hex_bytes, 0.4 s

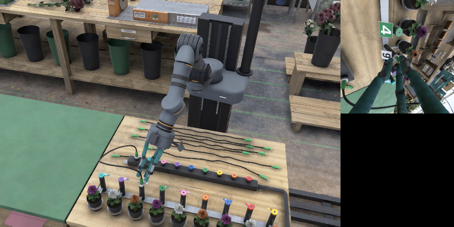R -82 924 754, -37 81 -45, 55 -21 -81, 26. Base. Camera 1861, 1 63 78, 100 -2 0

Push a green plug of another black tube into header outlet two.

81280647E81482280DCBE800800800
